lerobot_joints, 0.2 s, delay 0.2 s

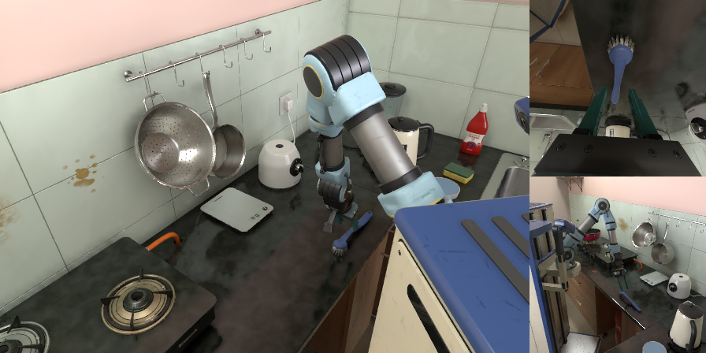R joints 52 39 -24 137 64 -14 1, 182 -554 85, -34 -36 -87, 71 -70 1, 40. Torso joints 742. Camera 525 290 857, -9 -83 -56, -99 12 -3
{"j1.pos": 51.5, "j2.pos": 38.6, "j3.pos": -23.9, "j4.pos": 136.6, "j5.pos": 64.2, "j6.pos": -13.5, "j7.pos": 0.9, "grip.pos": 50, "t1.pos": 742.2}

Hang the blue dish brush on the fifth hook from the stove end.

{"j1.pos": 51.5, "j2.pos": 38.8, "j3.pos": -23.9, "j4.pos": 136.8, "j5.pos": 64.2, "j6.pos": -13.8, "j7.pos": 1.5, "grip.pos": 50, "t1.pos": 741.1}
